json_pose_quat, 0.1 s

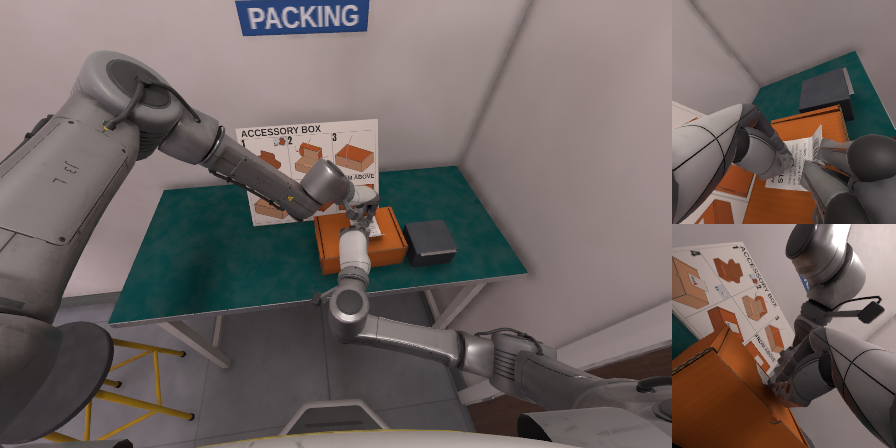R 548 -86 113, 68 -37 -64, 71 11 70, 0, tips 17 40 135, 18 53 135, 7 49 68, -11 47 60. L 611 -113 98, -3 -7 -100, -57 82 -4, 0, tips 18 -46 133, 18 -55 135, 7 -49 68, -11 -46 60. Base. Head -3 50. Camera 132 -4 674, 64 -3 -77, -5 -100 0
{"right": {"position": [0.548, -0.086, 0.113], "rotation": [0.405, 0.655, 0.624, 0.132], "gripper": 0.000, "thumb": [0.017, 0.040, 0.135], "index": [0.018, 0.053, 0.135], "middle": [0.007, 0.049, 0.068], "ring": [-0.011, 0.047, 0.060]}, "left": {"position": [0.611, -0.113, 0.098], "rotation": [0.025, 0.300, -0.953, 0.027], "gripper": 0.000, "thumb": [0.018, -0.046, 0.133], "index": [0.018, -0.055, 0.135], "middle": [0.007, -0.049, 0.068], "ring": [-0.011, -0.046, 0.060]}, "base": [0.000, 0.000, 0.000], "head": [-0.051, 0.872]}

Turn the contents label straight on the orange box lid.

{"right": {"position": [0.544, -0.085, 0.115], "thumb": [0.017, 0.040, 0.134], "index": [0.017, 0.058, 0.135], "middle": [0.007, 0.048, 0.067]}, "left": {"position": [0.611, -0.114, 0.095], "thumb": [0.022, -0.076, 0.117], "index": [0.025, -0.021, 0.116], "ring": [-0.011, -0.046, 0.061]}, "head": [-0.054, 0.873]}
